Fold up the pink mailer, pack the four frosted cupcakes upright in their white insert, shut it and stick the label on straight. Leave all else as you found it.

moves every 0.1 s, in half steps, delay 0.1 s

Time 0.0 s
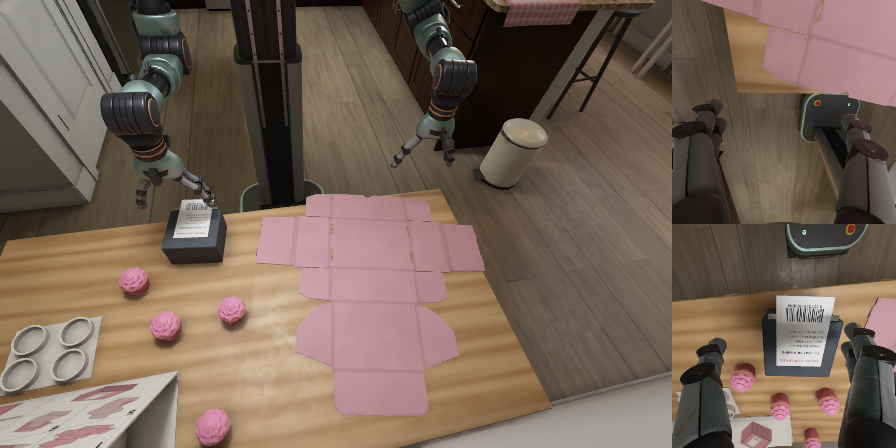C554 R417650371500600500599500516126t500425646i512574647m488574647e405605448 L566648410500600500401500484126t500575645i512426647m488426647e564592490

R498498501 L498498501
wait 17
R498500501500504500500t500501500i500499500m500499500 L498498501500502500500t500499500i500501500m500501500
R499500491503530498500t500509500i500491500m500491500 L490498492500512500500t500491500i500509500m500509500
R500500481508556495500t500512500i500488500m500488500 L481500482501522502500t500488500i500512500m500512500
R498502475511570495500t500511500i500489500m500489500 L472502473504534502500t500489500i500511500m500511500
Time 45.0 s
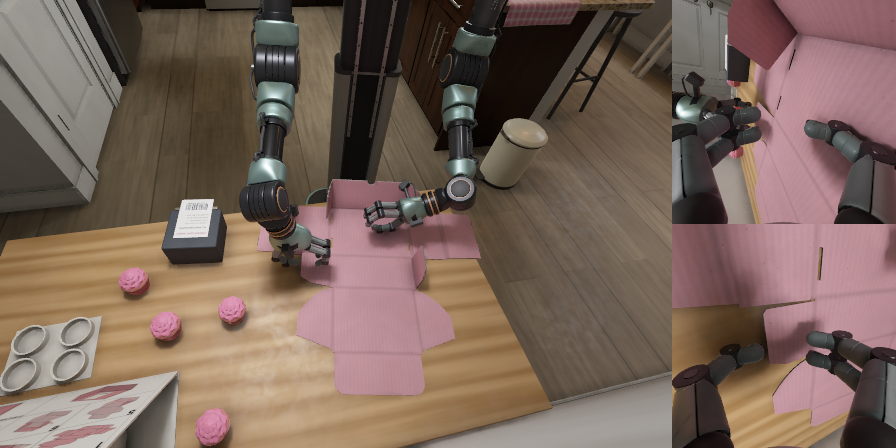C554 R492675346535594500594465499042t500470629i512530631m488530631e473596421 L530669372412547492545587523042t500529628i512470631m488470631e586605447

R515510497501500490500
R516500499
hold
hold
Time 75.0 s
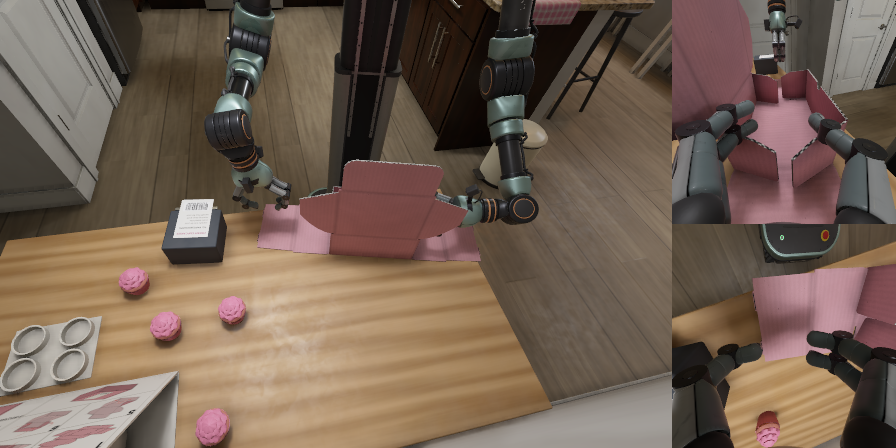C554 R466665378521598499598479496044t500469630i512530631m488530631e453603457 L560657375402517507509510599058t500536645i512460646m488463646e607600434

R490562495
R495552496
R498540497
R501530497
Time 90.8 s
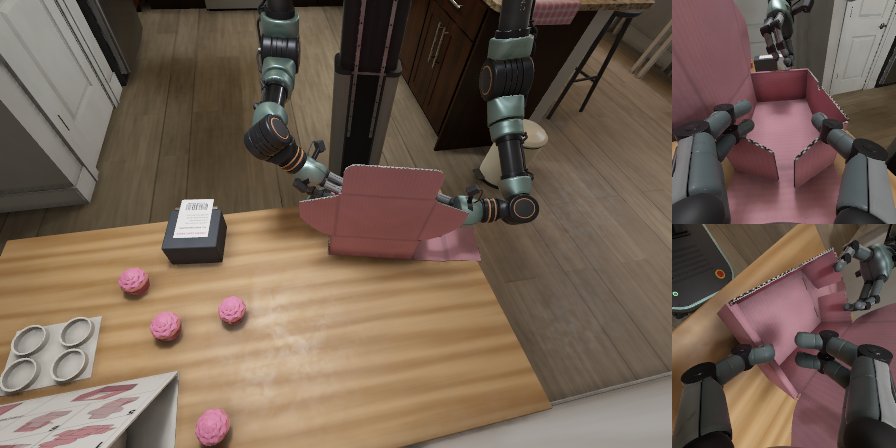C554 R511653380567574498563441450019t500482627i512518630m488519630e471606460 L560657375402517507509511599065t500540646i512457647m488458647e607601435

R516502521551550486500i500501500
R517502522553550487500i500501500m500501500
R521500525553548487500
R526500528554548488500
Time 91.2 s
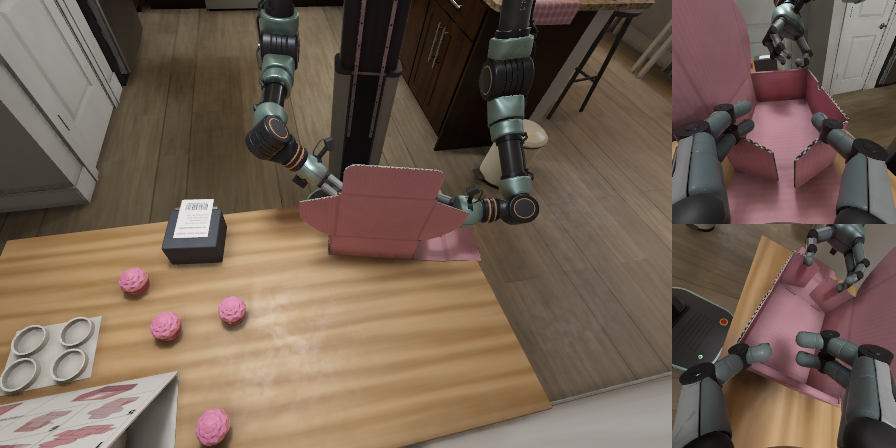C554 R515653385575566497527466410023t500479629i512520630m488520630e471606466 L560657375402517507509511599065t500540646i512457647m488458647e607601435

R531502532551544490500
R536506534541532493500
R537516528524518496500
R533532521511508498500
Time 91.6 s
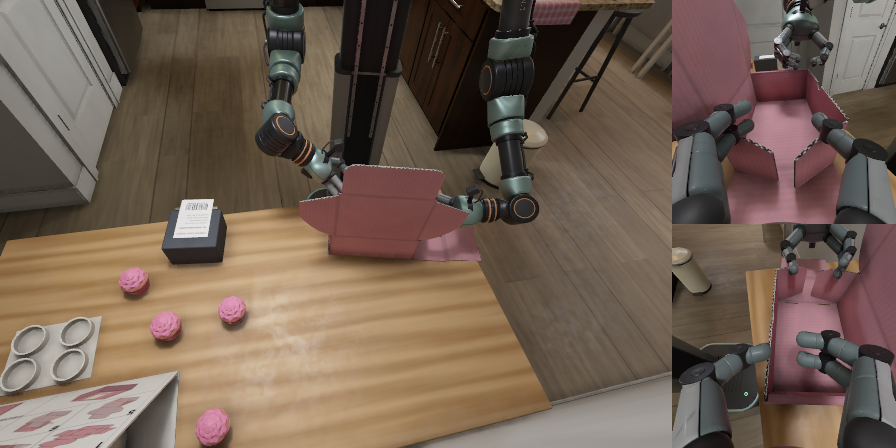C554 R521653391578562497500495400024t500479629i512520630m488520630e475605471 L560657375402517507509511599065t500540646i512457647m488458647e607601435

R525540512
R518538505
R514530500
R512524500
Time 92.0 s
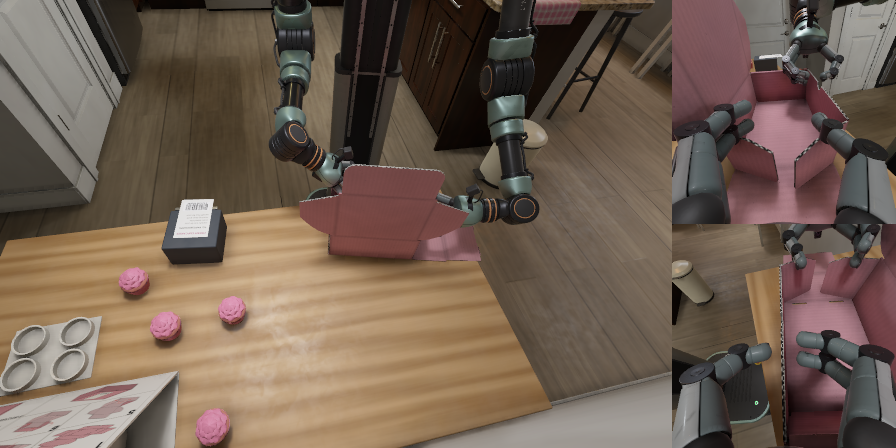C554 R527661394579561497496500400024t500479629i512520630m488520630e481605472 L560657375402517507509511599065t500540646i512457647m488458647e607601434

R507518500
R506512501
R502504499
hold
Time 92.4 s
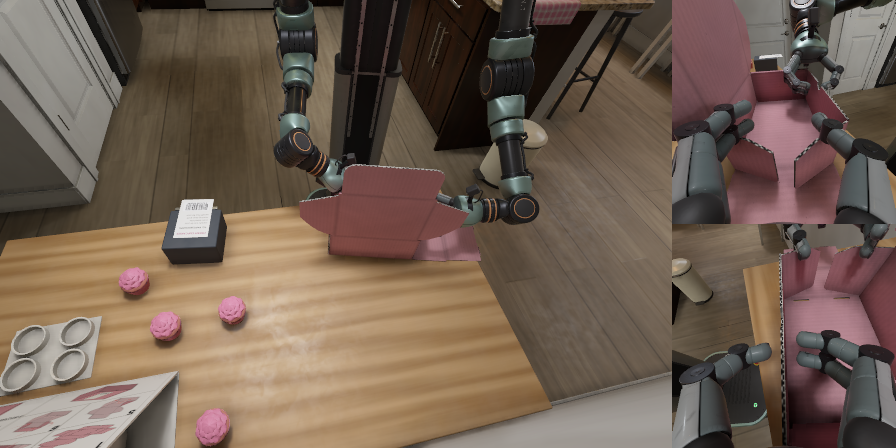C554 R529665394579561497496500400024t500479629i512520630m488520630e482605471 L560657375402517507509511599065t500540646i512457647m488458647e607601435

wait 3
R498498501
R498498504
hold
hold
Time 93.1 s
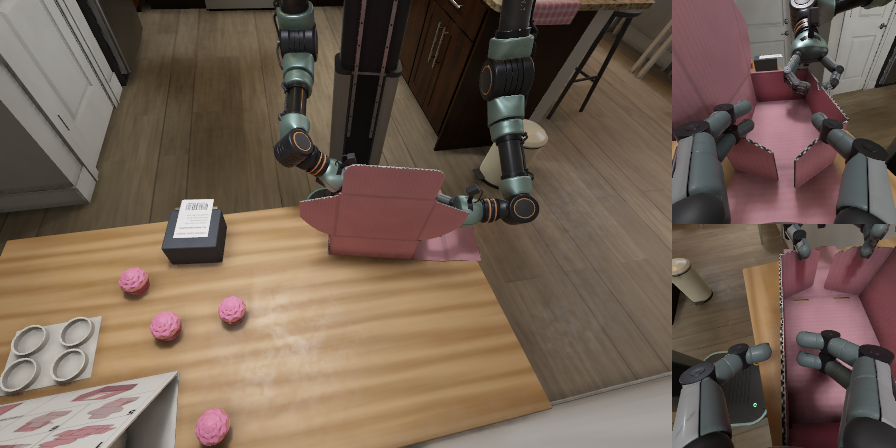C554 R529664394579561497496500400024t500479629i512520630m488520630e482605472 L560657375402517507509511599065t500540646i512457647m488458647e607601435

hold
R499500498t500505500i500495500m500495500
hold
Rt500505500i500495500m500495500
Rt500503500i500495500m500495500
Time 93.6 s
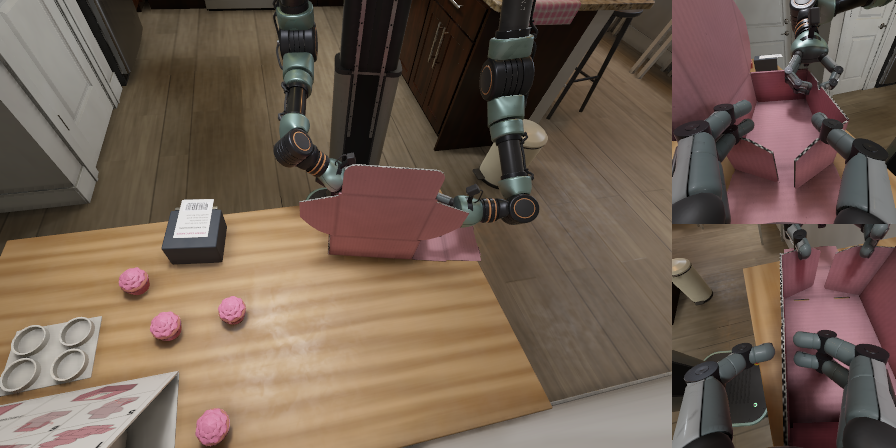C554 R529665394579561497496500400016t500483629i512516630m488516631e482605471 L560657375402517507509511599065t500540646i512457647m488458647e607601434

Rt500503500i500495500m500495500
Ri500495500m500495500
Rt500503500i500495500m500495500 L500504507
Rt500504500i500495500m500495500 L500494507
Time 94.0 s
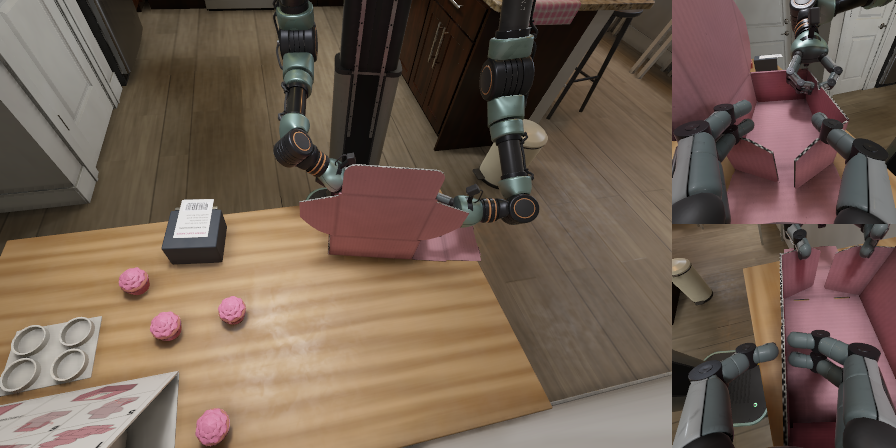C554 R529665394579561497496500400007t500486629i512510631m488510631e482605471 L560657375402517507509511599066t500540646i512457647m488458647e607601435

Rt500504500i500495500m500495500 L503480508
Rt500504500i500495500m500495500 L510466505
R499500503t500502499i500498499m500498499 L527462504t500502500i500499500m500499500
R501504504t500507495i500495496m500494496 L544464502
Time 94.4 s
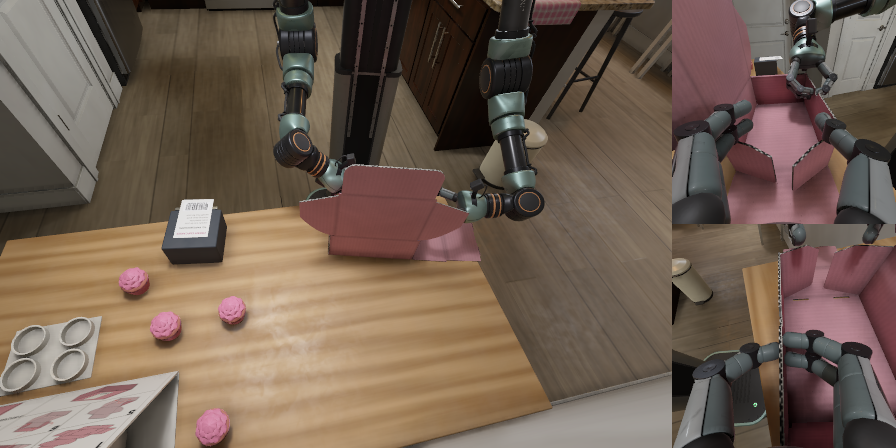C554 R529665394579561497496500400000t500489630i512506631m488507631e482605472 L563651376402518507509510599070t500544646i512457647m488457647e610602440

R501508504t500512490i500490492m500490492 L558474500
R499510506t500513490i500489493m500489493 L562482500
Rt500513491i500489493m500488493 L557488499
Ri500489494 L543494500
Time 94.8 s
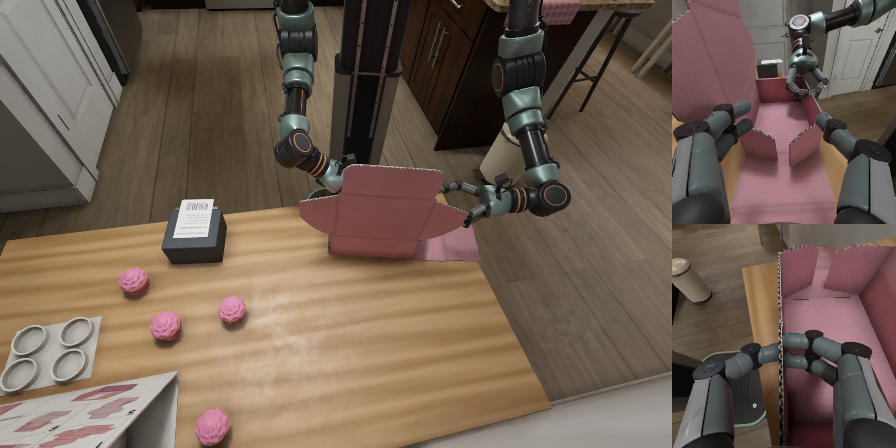C554 R529665394579561497496500400000t500491628i512506629m488506629e482605471 L574647375402517507509510599072t500545646i512456647m488456647e616600441

L523498499
L506498501
L498498501
hold
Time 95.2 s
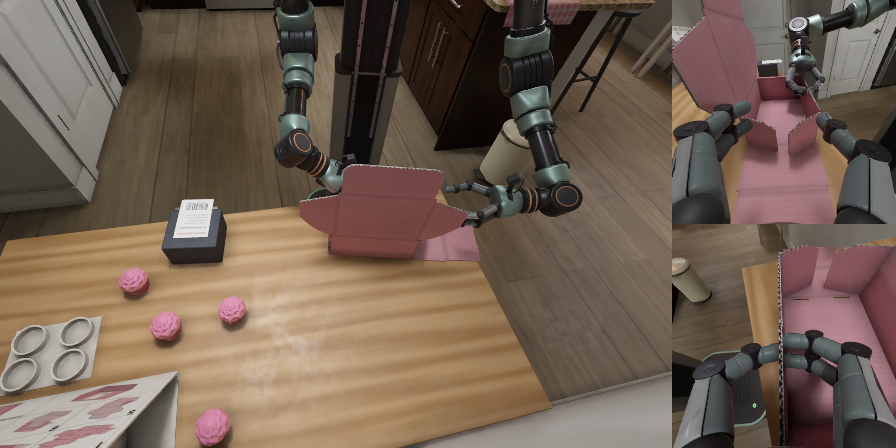C554 R529665394579561497496500400000t500491628i512506629m488506629e482605472 L579647375402517507509510599072t500545646i512456647m488456647e619599439

hold
Lt500505501i500495501m500495501
Lt500514502i500486502m500485502
Lt500523501i500481501m500476501
Lt500524499i500475499m500476499
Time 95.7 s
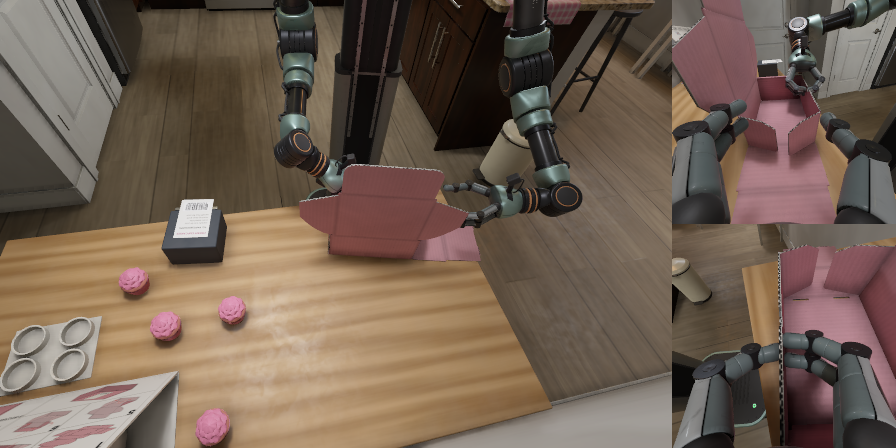C554 R529665394579561497496499400000t500491628i512506629m488506629e482605472 L579647375402517507509510599089t500554648i512448648m488447648e619599439

Li500482498m500483498
Lt500509498
hold
hold
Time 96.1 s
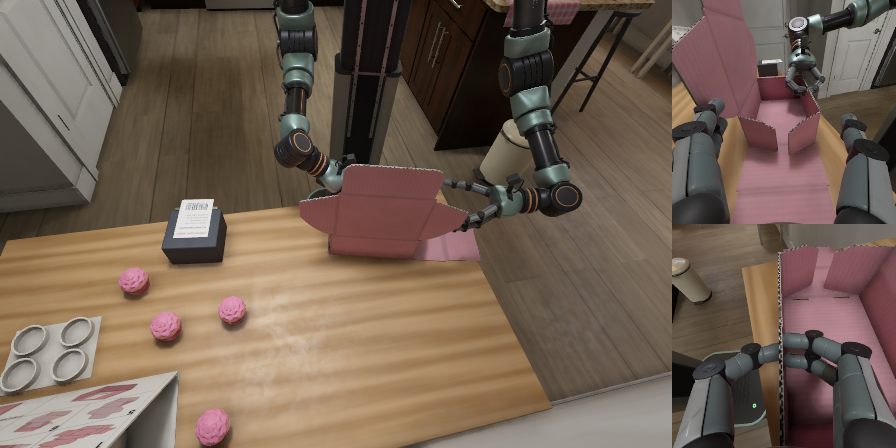C554 R529665394579561497496499400000t500491628i512506629m488506629e482605472 L579647375402517507509510599126t500574646i512427647m488426647e619599439

L501488502t500496500i500504500m500504500
L503478501496500498500t500488500i500512500m500512500
L499480506478504495500t500488500
L489488512458508494500t500490499i500510499m500510499
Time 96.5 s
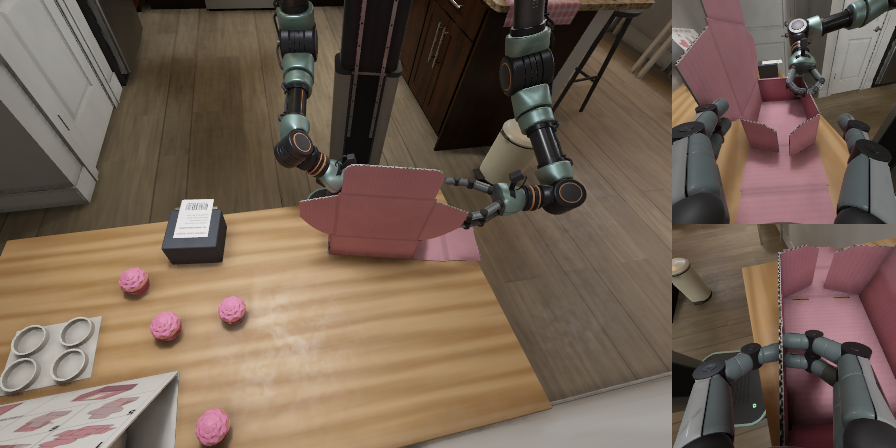C554 R529665394579561497496499400000t500491628i512506629m488506629e482605472 L579644375402519507510516598112t500565646i512437647m488436647e621599442

L482492509444512491500t500493499i500510499m500510499
L479492504437514488500t500494500i500511500m500511500
L476494504435516488500t500495500i500512500m500512500
L474498508435520488500t500494500i500512497m500513498
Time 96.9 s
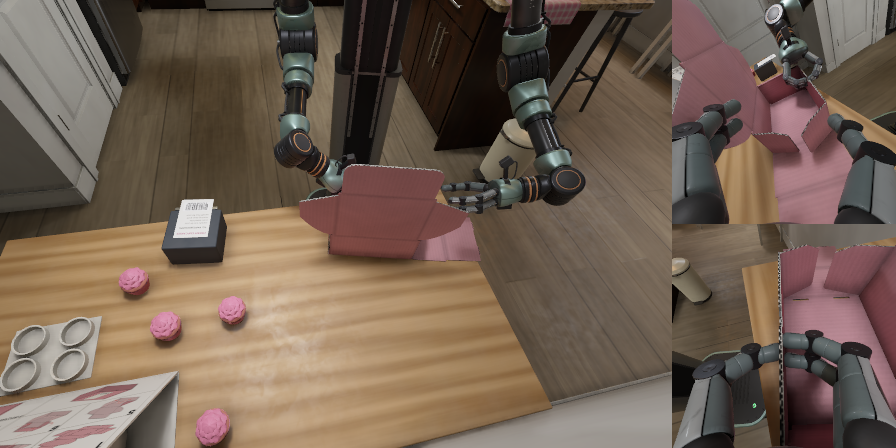C554 R529665394579561497496500400000t500491628i512506629m488506629e482605472 L575643377405529506522556580092t500557646i512449647m488448647e620600448

L471506514435522488500t500493500i500512494m500512495
L472516519436522487500t500492500i500513488m500513489
L473524520438524486500t500491500i500513487m500513486
L471528521436526487500t500491496i500504493
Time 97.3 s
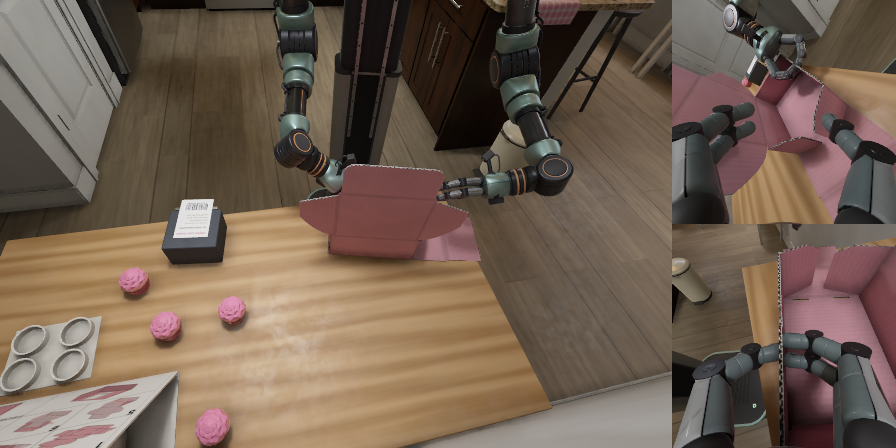C554 R529665394579561497496499400000t500491628i512506629m488506629e482605472 L570646380409541505539583540066t500549646i512466636m488466637e617602454

L472532519438528486500t500491492i500503495m500503494
L472534516444528487500t500491488i500502497m500501498
L467522500462522494500t500489489i500499500
L458512487483514499500t500490498i500502499m500504499
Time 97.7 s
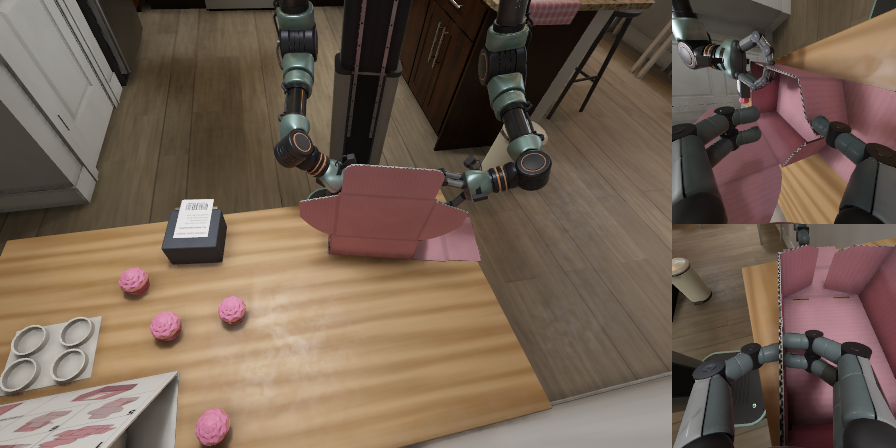C554 R529665394579561497496499400000t500491628i512506629m488506630e482605472 L564653382413549504549587498049t500536634i512469631m488469631e611604457

L453504483494508502500t500503503i500501500m500501500
L446504490495508503500t500501499
L442506502t500499494
L442506514499504503500t500496496i500504498m500502499
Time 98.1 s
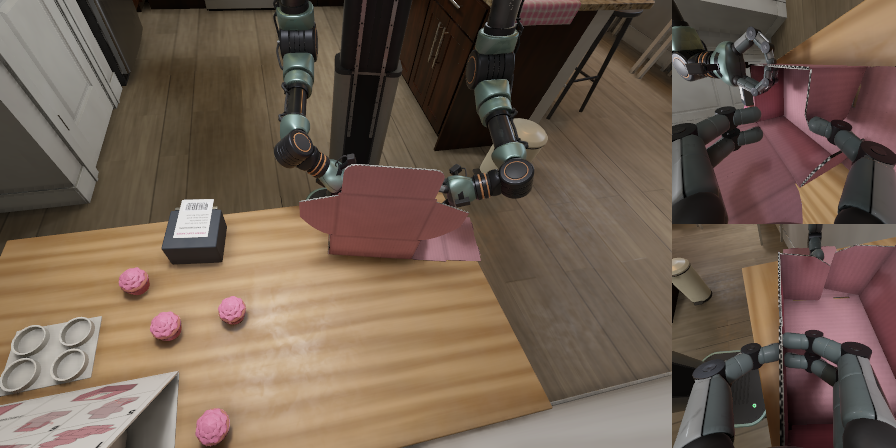C554 R529665394579561497496500400000t500491628i512506629m488506629e482605472 L554654380412548507547588492047t500535634i512470631m488471630e604605453

L447508525498504501500t500491496i500508497m500507497
L456508531t500489497i500510497m500509497
L465508537498502501500t500501499i500497501m500497501
L473508539498504501500t500505500
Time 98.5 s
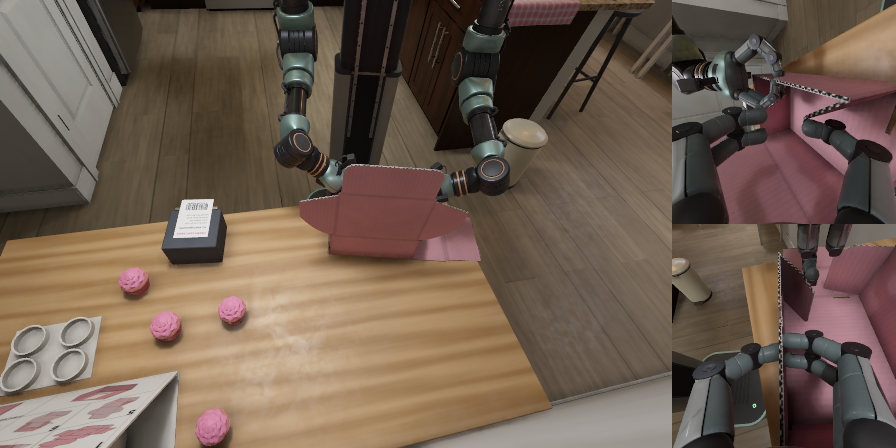C554 R529665394579561497496500400000t500491628i512506629m488506630e482605472 L543656387412547509546588490031t500525629i512477629m488477628e594606458

L483508535t500508500
L488508525498502501500t500506500
L496508508
L502508492502500499500
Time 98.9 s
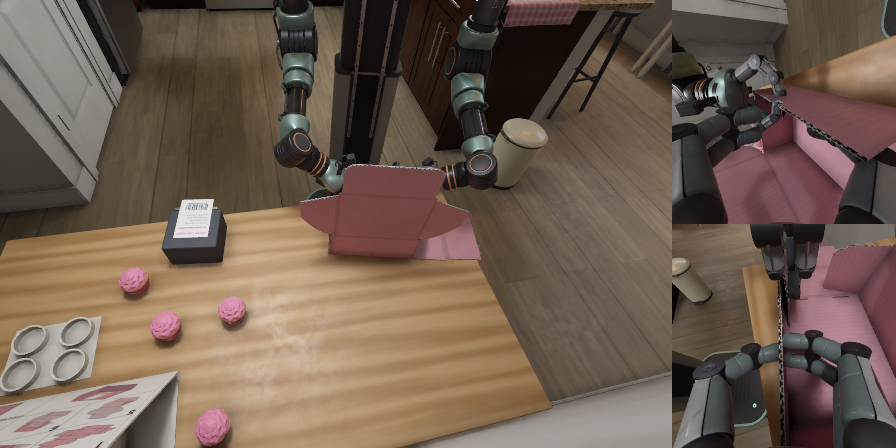C554 R529665394579561497496499400000t500491628i512506629m488506630e482605472 L540658391412547509545588488045t500532628i512471630m488470630e592606461

L510508475502498499500t500502501
L519504464502496499500t500500501
L528502463503496501500
L535500465503496501500t500498501
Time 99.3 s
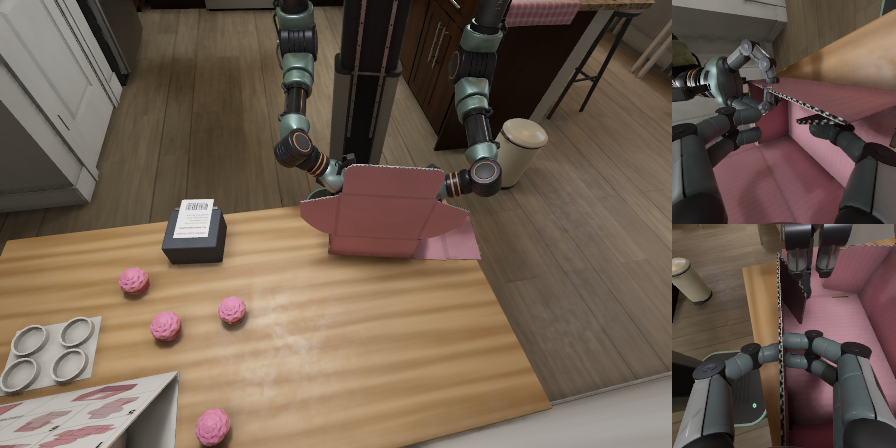C554 R529665394579561497496499400000t500491628i512506629m488506630e482605472 L543659386412547509546588490047t500534629i512470630m488470630e594606456

L543498472502496499500
L551498479501496497500t500498500
L551498490501496497500
L548498497
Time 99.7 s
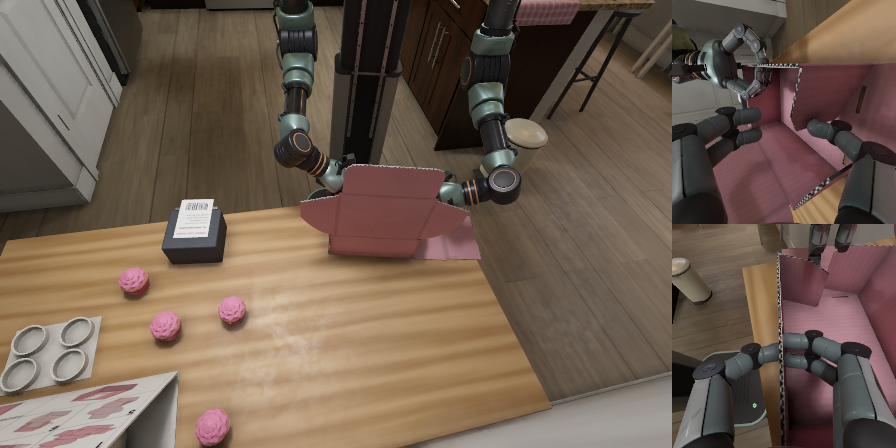C554 R529665394579561497496500400000t500491628i512506629m488506630e482605472 L554660380412548507547588492045t500532630i512470630m488470630e602605451

L541500493499496498500
L533502481497492499500
R498508504 L520504465494488502500
L508506457491484504500
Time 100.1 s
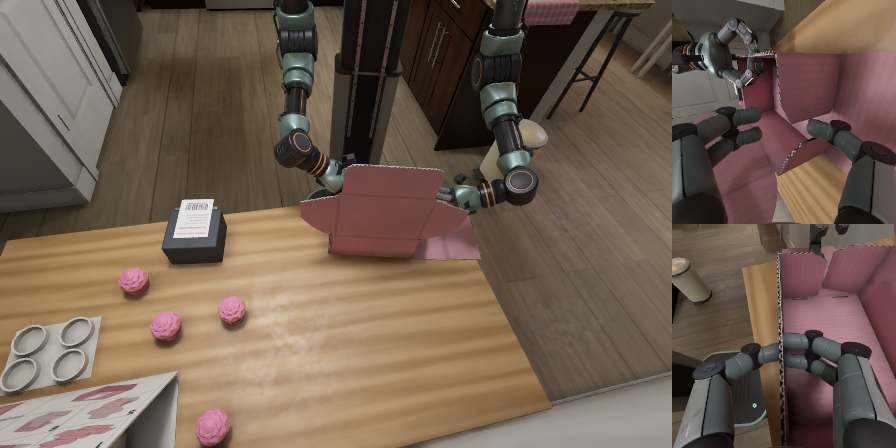C554 R529665394579561497496500400000t500491628i512506629m488506630e482605472 L562660375412548501547588493044t500532630i512470630m488470630e607604449

L500506452489482502500
L495506456489484502500
L480504480491488504500
L462502508495492503500
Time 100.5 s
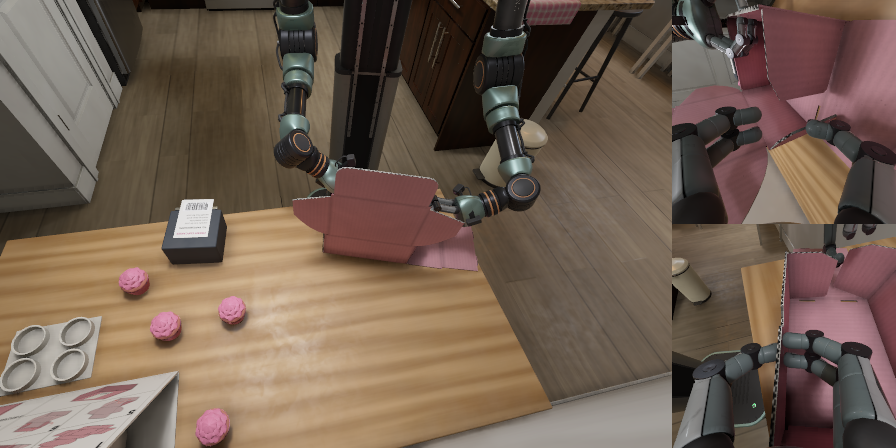C554 R529665394579561496496499400000t500490628i512506630m488506630e482605471 L561662367412545489546588492043t500531629i512470630m488470630e607604446

L448502515495492503500
L443502508492490503500
L441504498488488503500
L444506487485488503500t500502501
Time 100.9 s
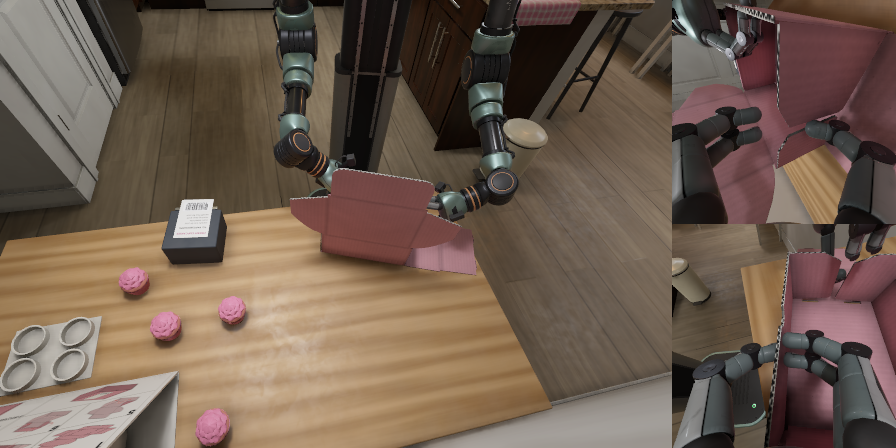C554 R529665394579561496495499400000t500490629i512507630m488506630e482605471 L550662369412542479544589491042t500530629i512470630m488470630e599606453

L451508480486488500500
L459506474487488502500
L467504471487488502500
L475504469487486502500
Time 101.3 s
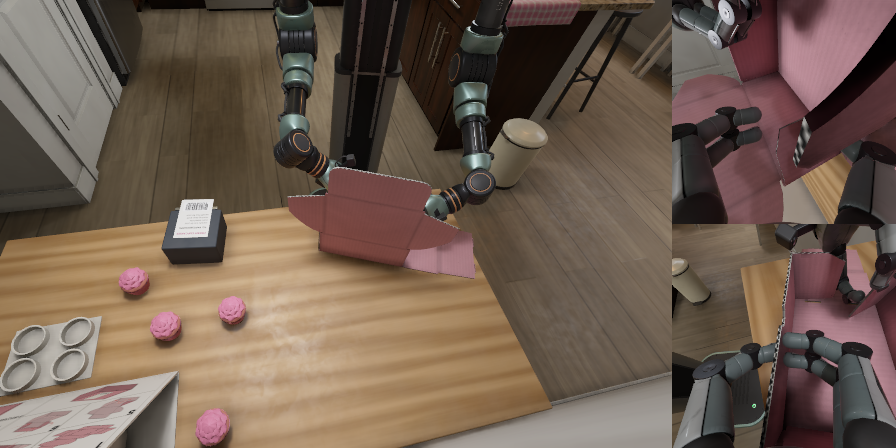C554 R529665394579561496495499400000t500490629i512506630m488506630e482605472 L541664364413539468544589486044t500532630i512470630m488470630e593606453

L481506472488488500500
L481510479489490502500
Ri500485493m500489494 L484508494492492503500
L489506509496496505500
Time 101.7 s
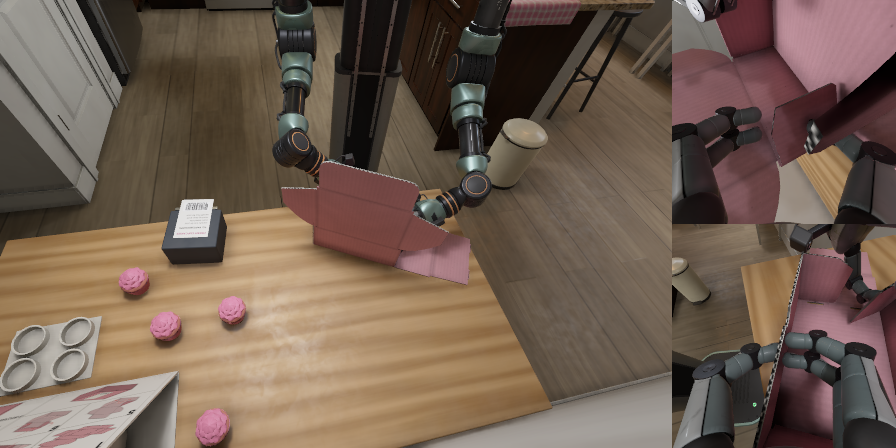C554 R528665394579561496495500400000t500490629i512509629m488505629e481605472 L540664359416540464547587486044t500532630i512470630m488470630e591605451

L496502524499502506500
L510498537503506505500t500499500
L526492540507508503500
L542490535510510501500
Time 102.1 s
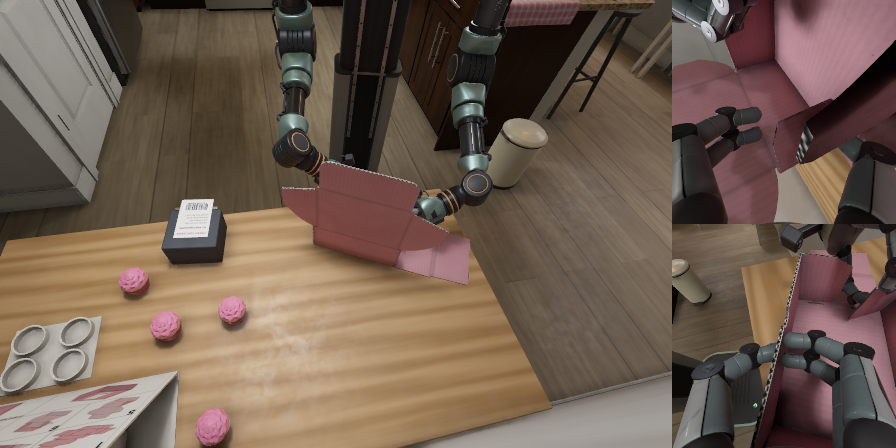C554 R528665394579561496495500400000t500489629i512508630m488505629e481605472 L541664364413540470545588487044t500531630i512470630m488470630e592606452

L551492526512512500500
L557492518512512500500
L555492504509510499500
L548494497506508498500
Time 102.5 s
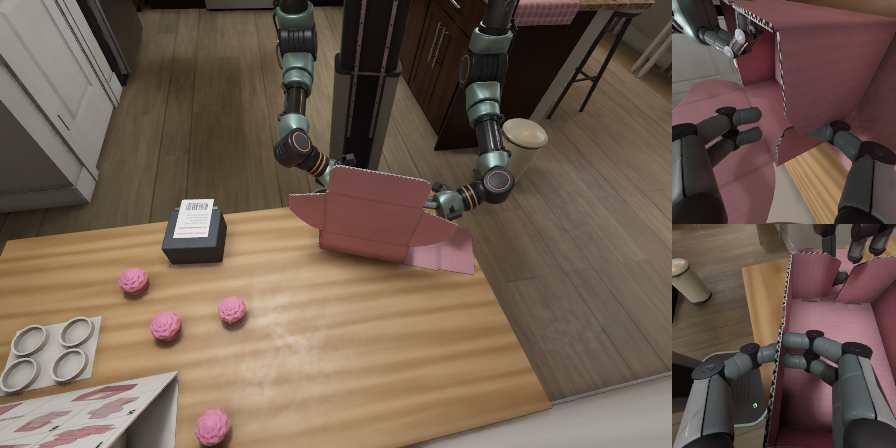C554 R528665394579561496495500400000t500490628i512506630m488505629e482605472 L552662369412543481545589491044t500531630i512470630m488470630e600606453

L529498497504506499500
L509498499
hold
hold
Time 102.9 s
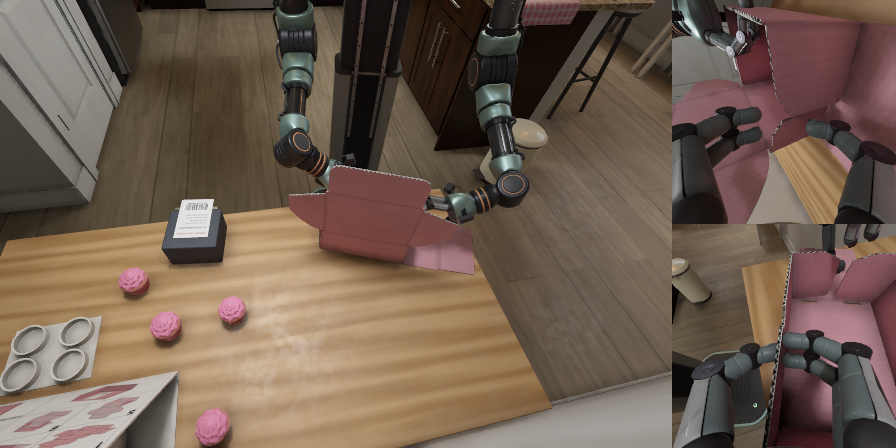C554 R528665394579561496495500400000t500490628i512506630m488505629e482605472 L558662368411543485545589492044t500531630i512470630m488470630e605605450

hold
hold
L501500502
L501500504
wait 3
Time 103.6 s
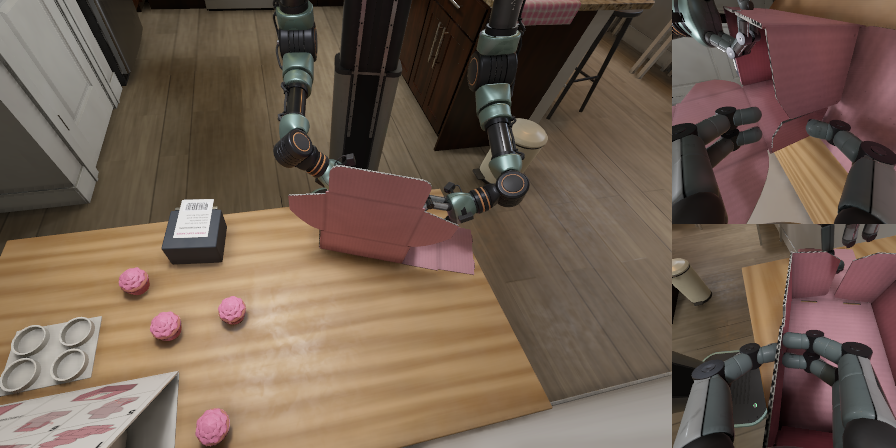C554 R528665394579561496495500400000t500490628i512506630m488505629e482605472 L558662369411543485545589492044t500531630i512470630m488470630e605605450

R501502502 L511498502
R501500502 L525496505
R502496503 L534496511
R501496504 L535496517
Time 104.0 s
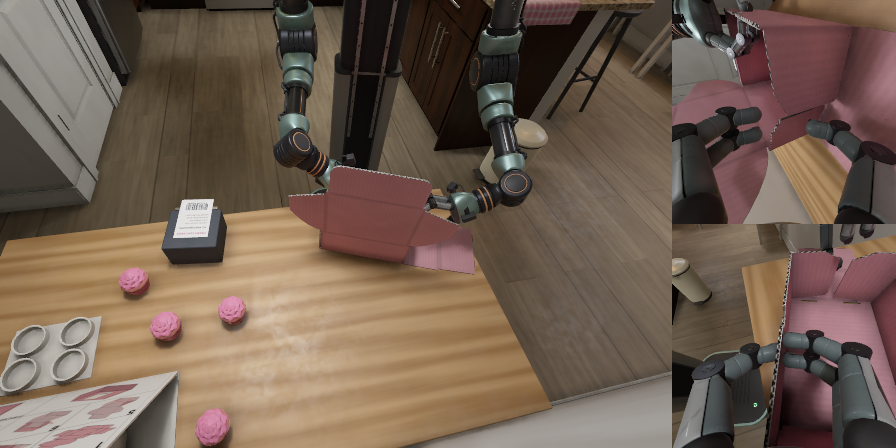C554 R529665394579562497496500400000t500490628i512506630m488505630e482605472 L561662369411543485545589492044t500531630i512470630m488470630e608604451

R499496503500496500500 L531494525
R499496503500492500500 L526492533502500499500
R498498501499488498500 L520492535503500498500
R498498501499486498500 L516494535506502498500
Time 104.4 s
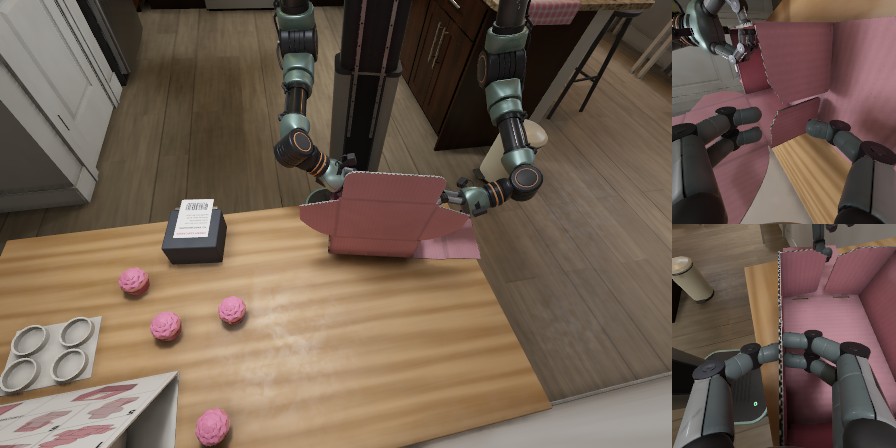C554 R529665394579562499499500400000t500490628i512505630m488505630e482605471 L567661374411544485545589492044t500531630i512470630m488470630e612604456

R500498500500484500500 L512494537508502497500
R501498502500482500500 L512492537509502496500
R501498502500482500500 L512494537511500498500
R499498503500486500500 L510494534511500498500
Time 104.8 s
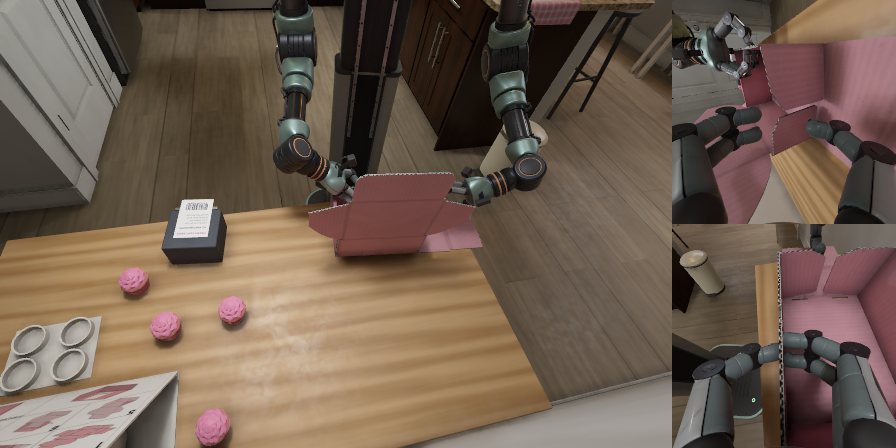C554 R529665395578561509512500401000t500490628i512505630m488505630e482606465 L571659382413547489548588498044t500531630i512470630m488470630e617602464

R499500503500490500500 L506494527509498496500
L500496522509496496500
R498502501500498500500 L492500513506494498500
R498508501 L486502507502492499500
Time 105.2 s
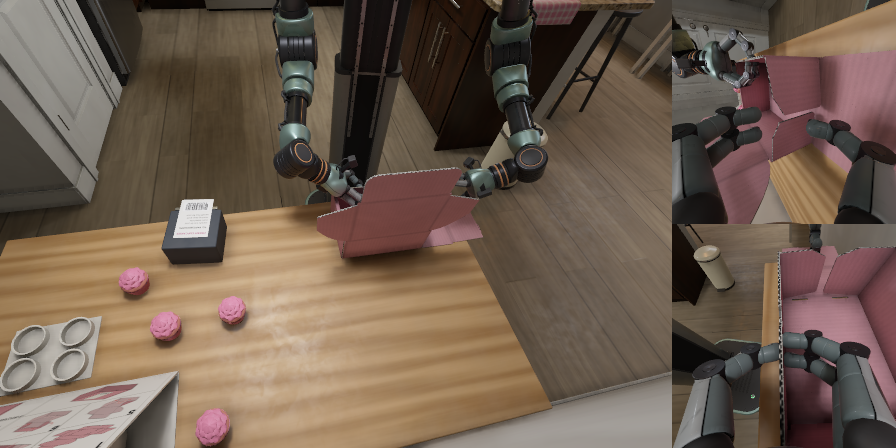C554 R529665395578561514518500402000t500490628i512505630m488505630e482606463 L572659388414550490550587505044t500531630i512470630m488470630e618602468

R498510501 L482502505500492500500
R498512501 L482502505500492500500
R498514501 L488502500
hold
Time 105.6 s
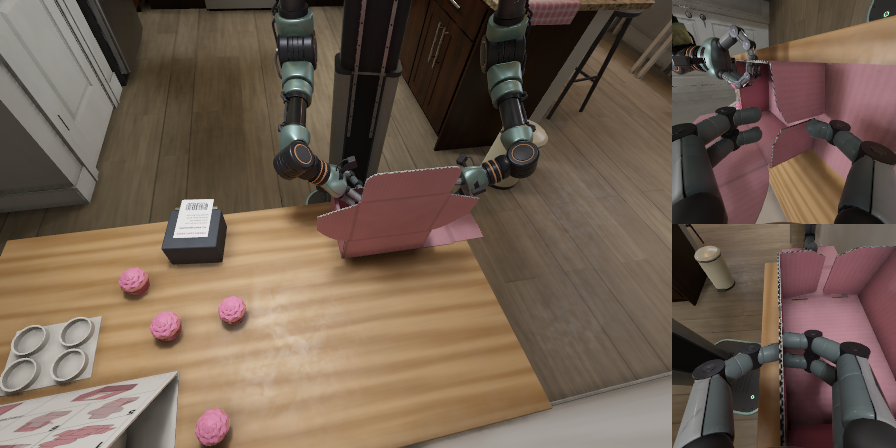C554 R529665395578561514518500402000t500490628i512505630m488505630e482606462 L569659389415550486549587508044t500531630i512470630m488470630e616602471

hold
hold
R498512504
hold
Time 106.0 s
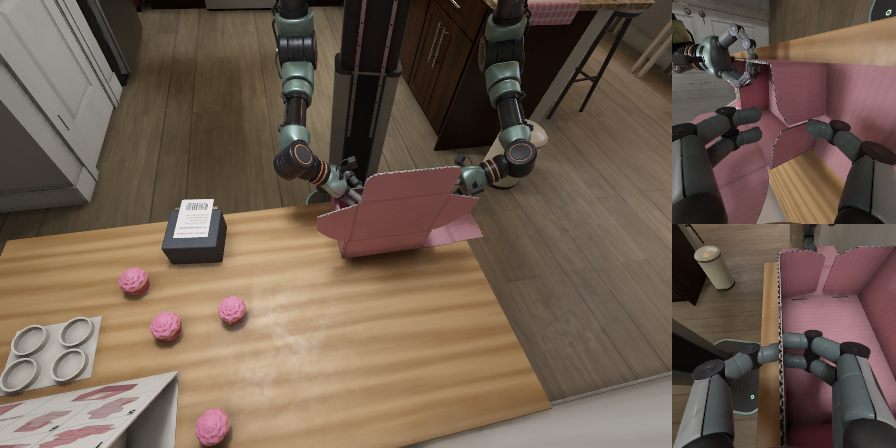C554 R529665395578561514518500402000t500490628i512505630m488505630e482606462 L569660388415550486549587508044t500531630i512470630m488470630e616602471

hold
L499498498
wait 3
L480500499500498500500
L462500496500496500500
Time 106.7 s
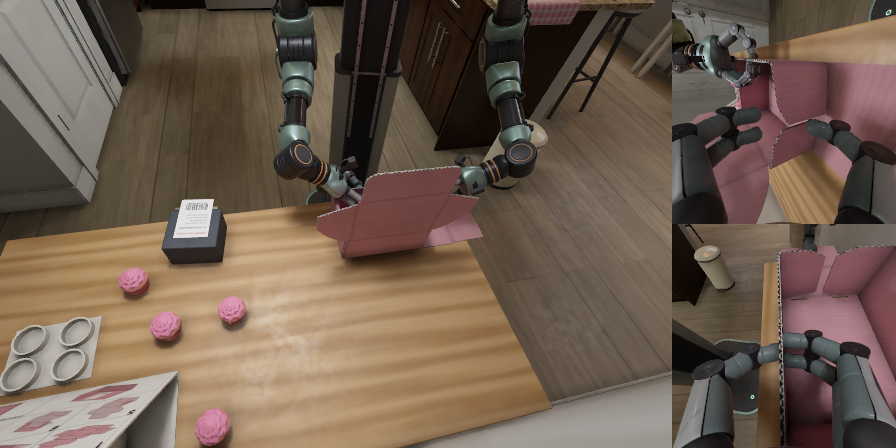C554 R529665395578561514518500402000t500490628i512505630m488505630e482606462 L567660388415550485549587509044t500531630i512470630m488470630e614603471

L453500490497500502500
L453500483494508502500
L450498482494510502500
L449498488497506502500
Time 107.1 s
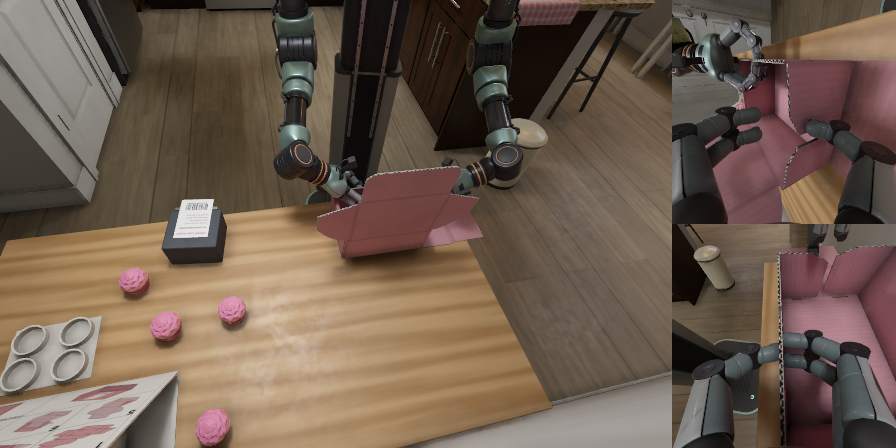C554 R529665395578561514518500402000t500490628i512505630m488505630e482606462 L558660386414549486548587505044t500531630i512470630m488470630e608604469

L446498497497504502500
L448500508497504502500
L453500516
L459498522500502500500
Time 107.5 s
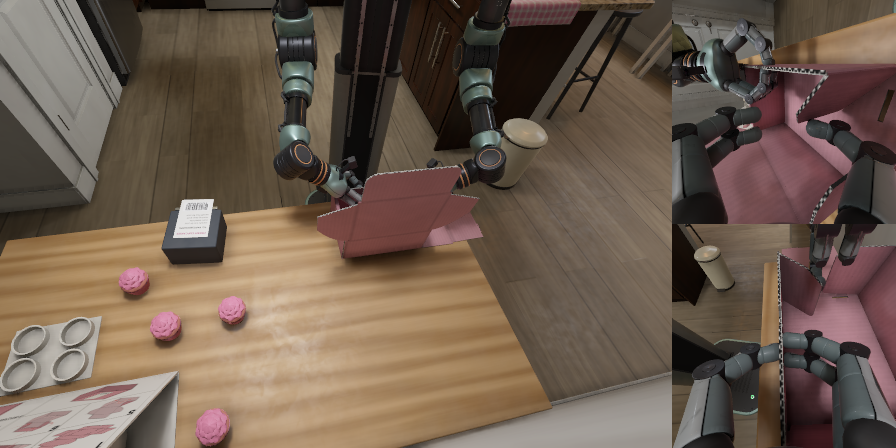C554 R529665395578561514518500402000t500490628i512505630m488505630e482606462 L547660386412547488547588501044t500531630i512470630m488470630e599606467

L466498525500502500500
L471500529497502499500
L475500531497502499500
L480500532500502500500
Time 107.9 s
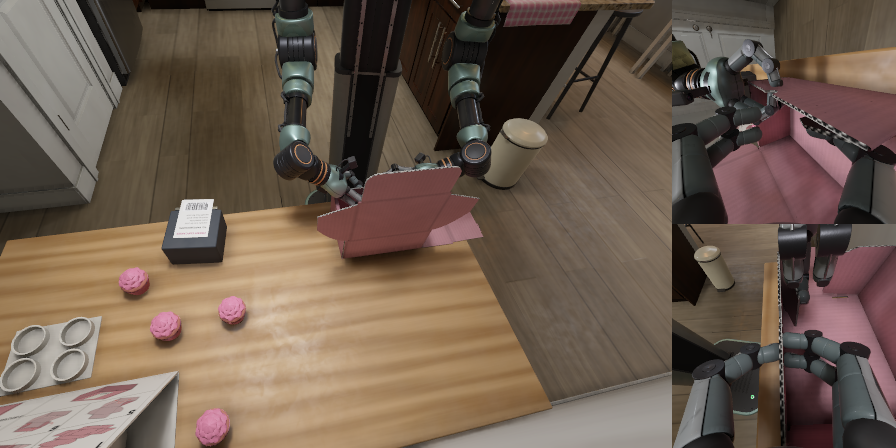C554 R529665395578561514518500402000t500490628i512505630m488505630e482606462 L540660392412547488547588499044t500531630i512470630m488470630e592605472

L487498528500502500500
L491500523
R499512498 L495502510
L499502496t500499500
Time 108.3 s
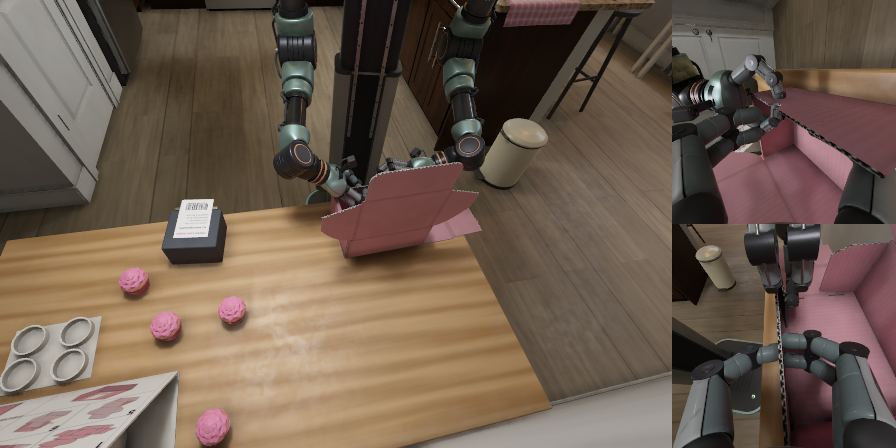C554 R529665396578561515519500402000t500489628i512504630m488505630e482606462 L538659396413547489548588498045t500532629i512470630m488470630e590604477

L508500480
L519500466503498501500
L529500460503496501500
L536500460503496501500
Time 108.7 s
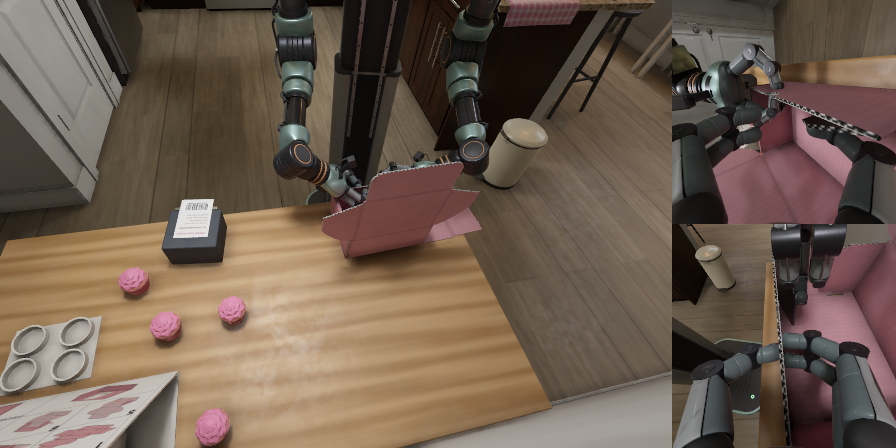C554 R529666395578561515519500402000t500489628i512504630m488505629e482606462 L542659390412547488547588500044t500531629i512470630m488470630e593605471

L542500470
L548500475503498501500
L555500485502496499500
L557500496502496499500
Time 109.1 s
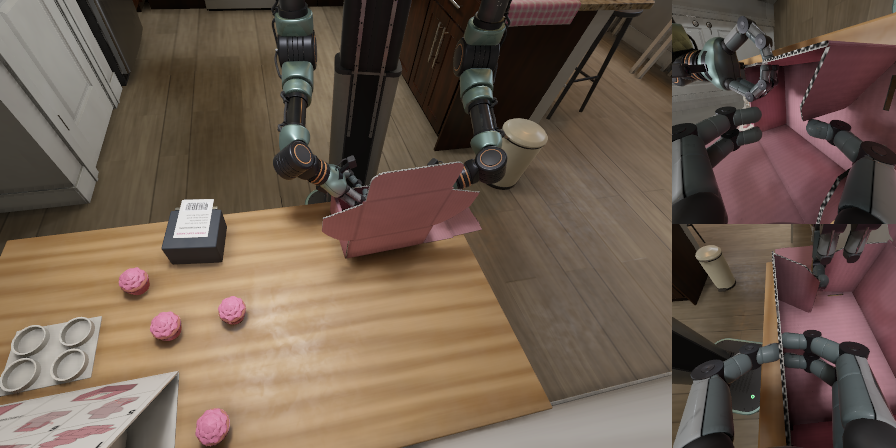C554 R529666395578561515519500402000t500489628i512504630m488505629e482606462 L550659385413547488547588502044t500531630i512470630m488470630e599606467

L553502508502498499500
L547502517503500498500
L525502517
L507500510
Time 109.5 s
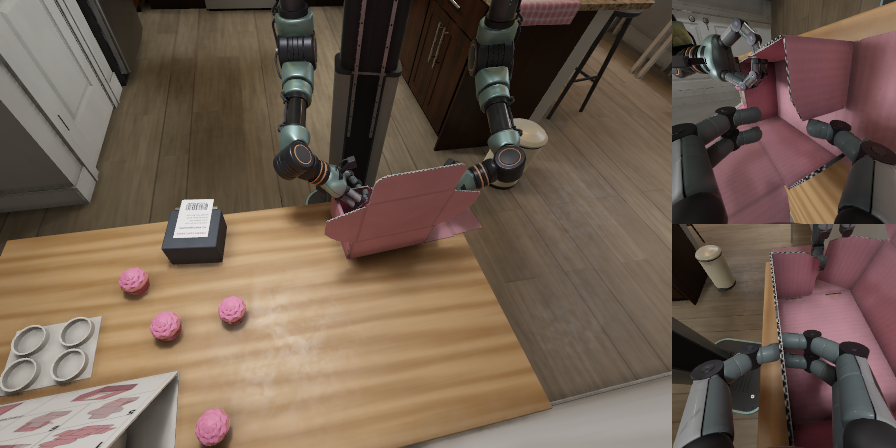C554 R529666395578561515519500402000t500489628i512504630m488505630e482606462 L561659386414548487548587503044t500531630i512470630m488470630e609604468

hold
hold
L496502512
L497502521t500499499
